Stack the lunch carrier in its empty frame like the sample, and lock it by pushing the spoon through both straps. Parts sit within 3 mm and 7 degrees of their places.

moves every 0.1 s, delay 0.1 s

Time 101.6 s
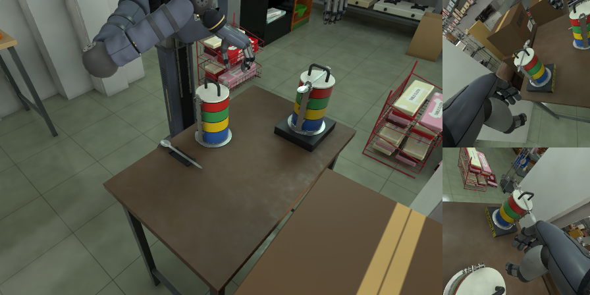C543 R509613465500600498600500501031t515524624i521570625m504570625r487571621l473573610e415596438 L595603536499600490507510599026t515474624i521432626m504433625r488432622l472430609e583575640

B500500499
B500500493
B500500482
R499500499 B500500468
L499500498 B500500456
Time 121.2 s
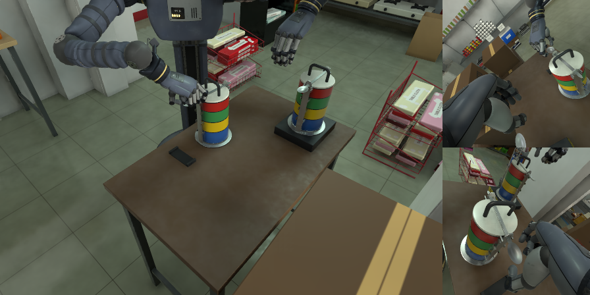C543 R472635445508599512600492497030t515516607i516579608m506544574r491540565l478540558e377605474 L542604457493600493569510571026t515474624i521432626m504433625r488432622l472430609e600575545

R495469500i500499500
R489466501l500499501
R482463502
R480466503
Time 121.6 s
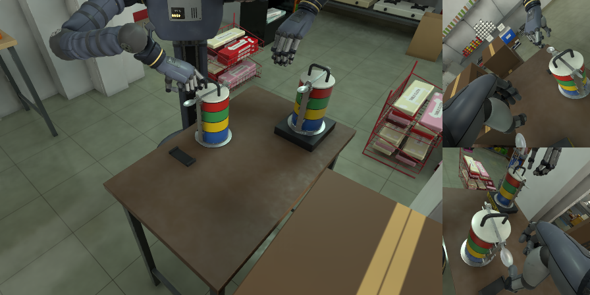C543 R469622445508599512600492497030t515516607i516578608m506544574r491540566l479539560e374599474 L542604457493600493569510571026t515474624i521432626m504433625r488432622l472430609e600575545

R483474503e488485502
R488484502
R495493501
hold
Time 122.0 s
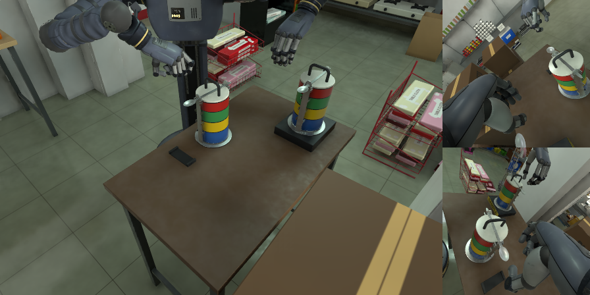C543 R462612446508599512600492497030t515516607i516578608m506544574r491540566l478539560e371595474 L542603457493600493569510571026t515474624i521432626m504433625r488432622l472430609e600575545

hold
hold
hold
hold
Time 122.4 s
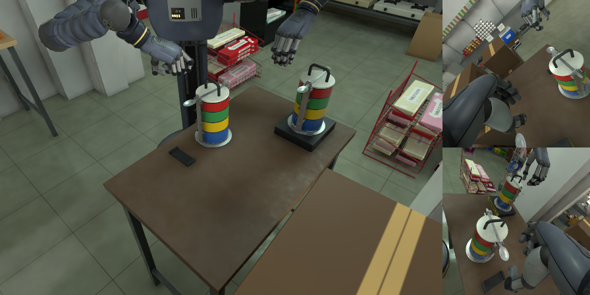C543 R463612446508599512600492497030t515516607i516578608m506544574r491540566l478539560e371595474 L542603457493600493569510571026t515474624i521432626m504433625r488432622l472430609e600575545

hold
hold
hold
hold
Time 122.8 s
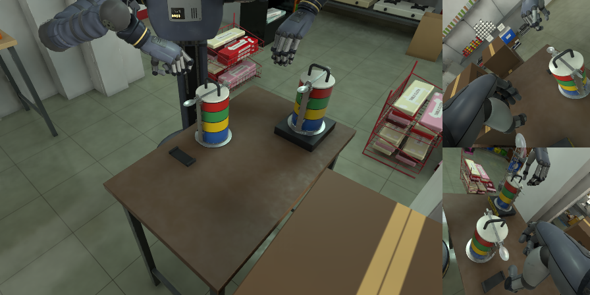C543 R463612446508599512600492497030t515516607i516578608m506544574r491540566l478539560e371595474 L542603457493600493569510571026t515474624i521432626m504433625r488432622l472430609e600575545

hold
hold
hold
hold
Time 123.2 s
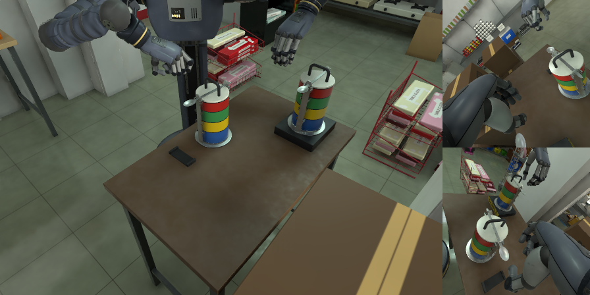C543 R463612446508599512600492497030t515516607i516578608m506544574r491540566l478539560e371595474 L542603457493600493569510571026t515474624i521432626m504433625r488432622l472430609e600575545

done
